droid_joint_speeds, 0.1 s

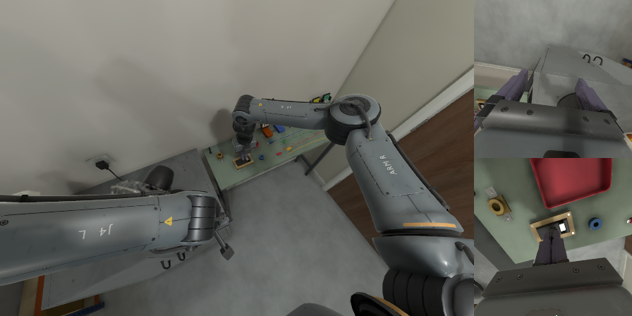R joints 92 30 -110 74 -72 7 -37, 575 -237 65, 0 0 -100, -14 -99 0, 6. L joints 126 -1 -127 123 -41 13 -152, 321 5 136, 0 0 -100, 0 100 0, 94. Torso joints 491. Camera 221 -30 712, 47 -23 -85, -44 -90 0

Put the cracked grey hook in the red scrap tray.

[0.08, 0.04, 0.12, 0.06, -0.17, -0.01, 0.89, 0.93, 0.00, 0.00, 0.00, 0.00, 0.00, 0.00, 0.00, 0.00, 0.000]
